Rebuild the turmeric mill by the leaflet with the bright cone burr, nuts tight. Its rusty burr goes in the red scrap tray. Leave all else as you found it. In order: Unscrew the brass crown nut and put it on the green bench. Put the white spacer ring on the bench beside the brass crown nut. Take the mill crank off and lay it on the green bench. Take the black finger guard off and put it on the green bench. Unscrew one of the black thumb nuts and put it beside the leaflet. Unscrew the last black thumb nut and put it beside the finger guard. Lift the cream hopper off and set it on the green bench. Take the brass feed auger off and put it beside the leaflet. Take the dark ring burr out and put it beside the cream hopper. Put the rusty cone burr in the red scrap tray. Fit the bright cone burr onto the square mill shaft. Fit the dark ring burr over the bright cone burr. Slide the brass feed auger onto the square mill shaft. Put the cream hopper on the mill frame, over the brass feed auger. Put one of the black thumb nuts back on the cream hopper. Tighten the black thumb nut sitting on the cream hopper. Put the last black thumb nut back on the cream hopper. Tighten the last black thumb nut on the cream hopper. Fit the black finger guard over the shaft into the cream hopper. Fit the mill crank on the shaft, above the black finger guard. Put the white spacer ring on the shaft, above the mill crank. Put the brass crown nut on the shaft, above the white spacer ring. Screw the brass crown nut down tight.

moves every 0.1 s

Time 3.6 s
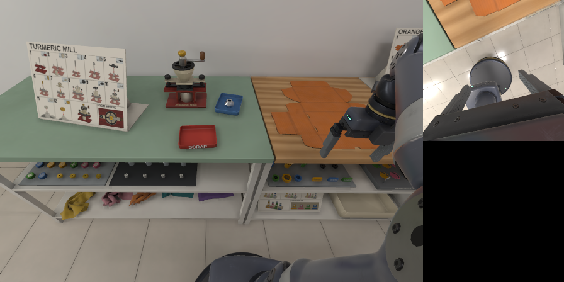C546 R585589321499600500599501490110e540528250

hold
R500499500
R500495500e500496500
R500491500e500491500
R500487500e500486500
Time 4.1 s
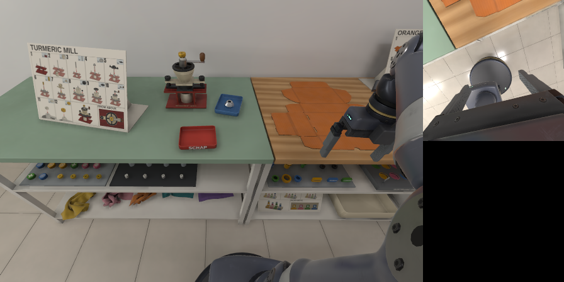C546 R585589321499600500599501490110e540528250

R500484500e500482500
R500480500e500480500
R501476499e500480500
R501473499e500480500
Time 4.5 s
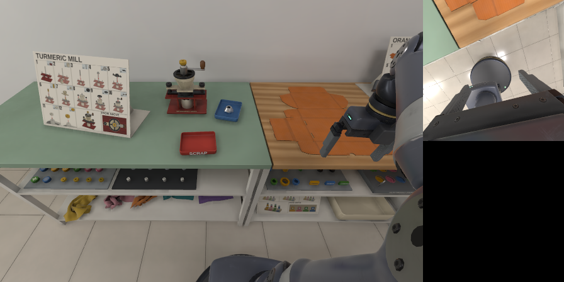C546 R585588321499600500599501490110e540528250

R500477500e500480500
R500481500e500480500
R500481500e500480500
R500479500e500480500
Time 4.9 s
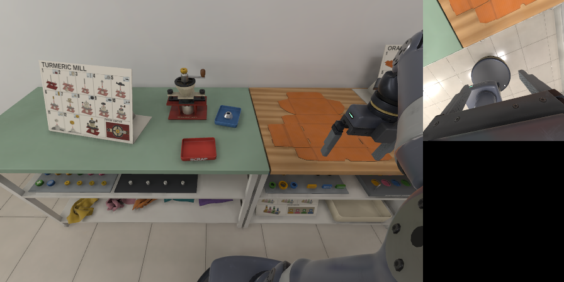C546 R585588321499600500599501490110e540528250

R500480500e500480500
R500480500e500480500
R500480500e500480500
R501481500e500480500
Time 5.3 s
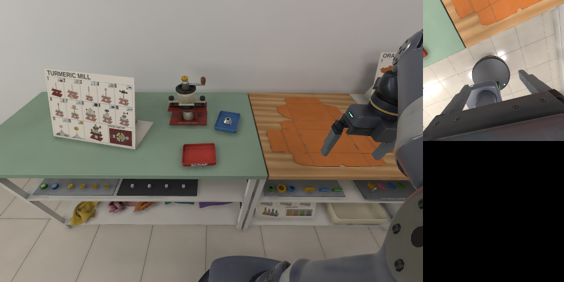C546 R584587321499600500599501490110e540528250

R501480500e500480500
R500480500e500480500
R500481500e500480500
R500480499e500480500
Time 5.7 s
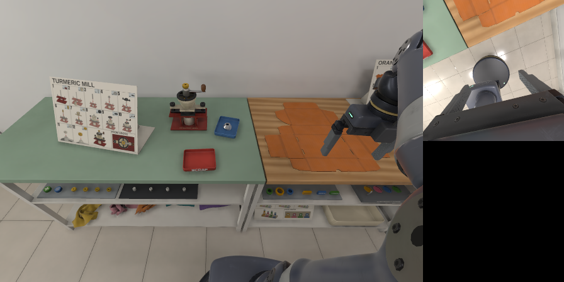C546 R585588321499600500599501490110e540528250

R500479499e500480500
R500479500e500480500
R501480500e500479500
R501481500e500479500
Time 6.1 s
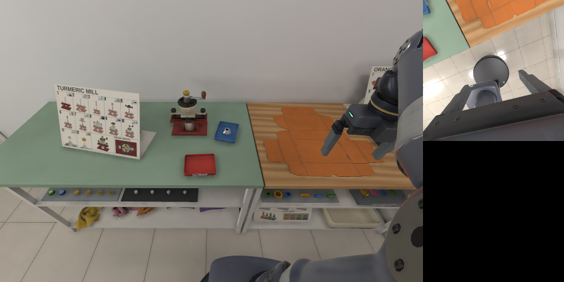C546 R585588321499600500599501490110e540528250

R500479500e500479500
R500479500e500479500
R500479500e500479500
R500479500e500480500
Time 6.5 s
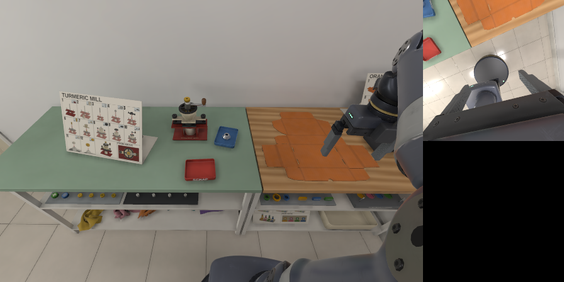C546 R585588321499600500599501490110e540528250

R500479500e500480500
R501480500e500480500
R501480499e500480500
R500483499e500480500
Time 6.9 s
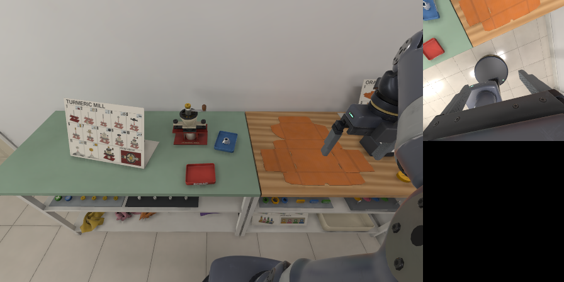C546 R585588321499600500599501490110e540528250

R500486500e500480500
R500490500e500485500
R500495500e500493500
hold
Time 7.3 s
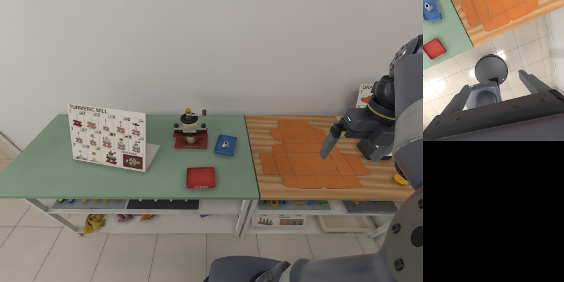C546 R585590321499600500599501490110e540528250

hold
hold
B503505500
B509515500
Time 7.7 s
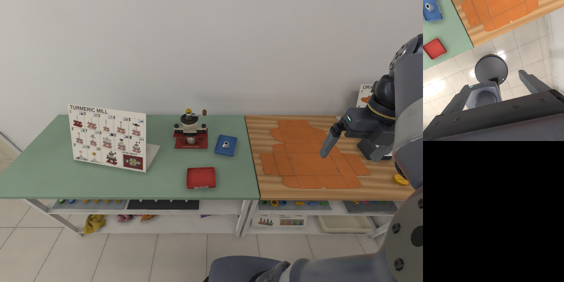C546 R584590321499600500599501490110e540528250

B516527500
B523537500
B527544500
B530550500
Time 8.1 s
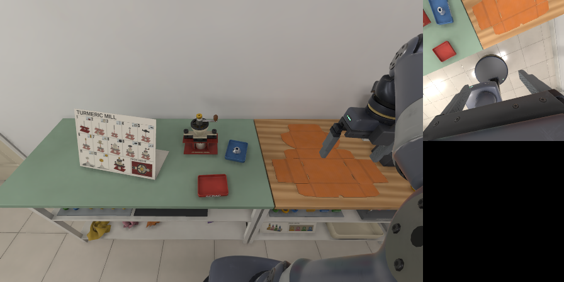C546 R584590321499600500599501490110e542528248

B532552500
B532551500
B529548500
B527544500
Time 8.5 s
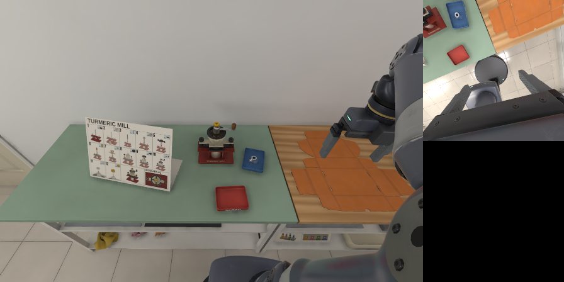C546 R585590321499600500599501490110e543528248

B522536500
B515525500
B508514500
hold
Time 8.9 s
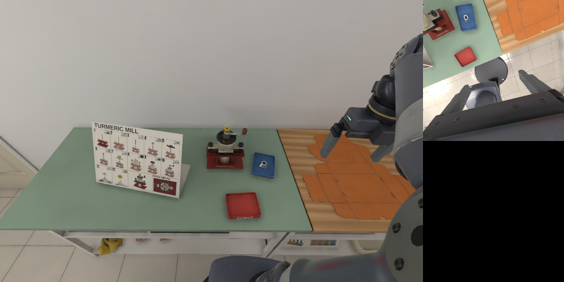C546 R585589320500600500599500490110e541528250

hold
hold
hold
hold
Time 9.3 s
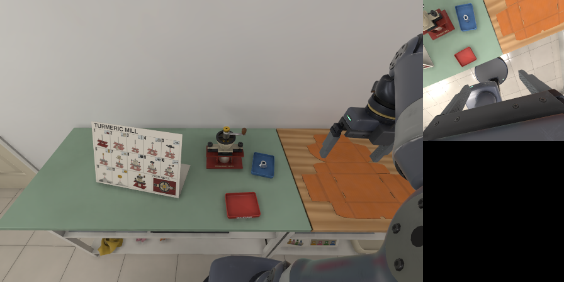C546 R585589321499600500599501490110e540528250

hold
R495503506500502500500
R489508514500507500460
R481512525500519500460
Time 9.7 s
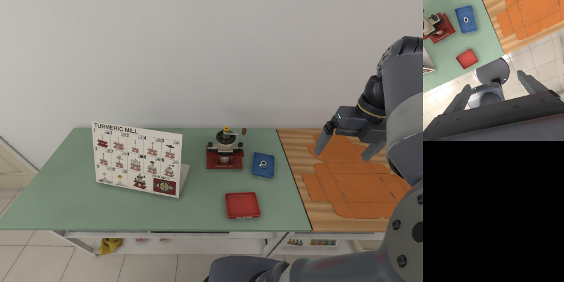C546 R581592325500600500598500481099e541528251

R475515533500531500460
R471517537500537500460
R469518539501539500462
R469518539501540500500
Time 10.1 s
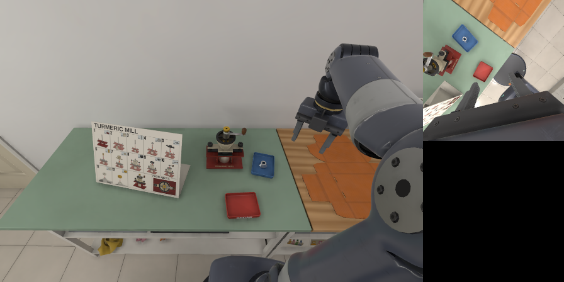C546 R568599341500600499573499432063e545528260

R468518539501541501500
R467519542501542501500
R467518542501542500500
R467519542501543500500
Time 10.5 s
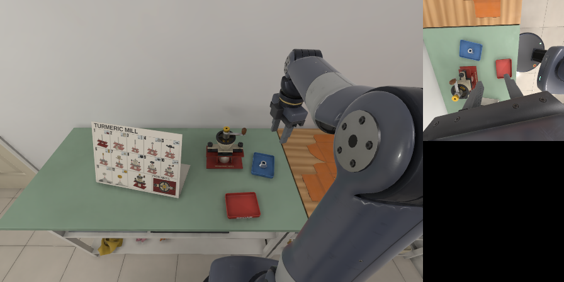C546 R554607359500600499518499402048e545531276

R467519542501544500500
R466520544502545500500
R465521544502545500500
R465521543501545501500
